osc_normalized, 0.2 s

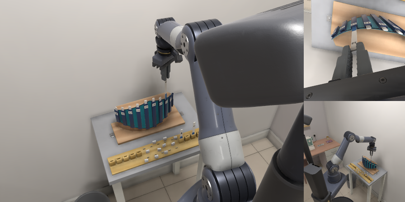R 532 -276 290, 1 0 -100, -7 100 0, 10. Base. Camera -66 370 976, 53 -50 -68, -71 -70 -4

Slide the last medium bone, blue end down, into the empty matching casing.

[-0.001, 0.000, -0.141, 0.000, 0.000, 0.000, 0.99, 0.000, 0.000, 0.000]
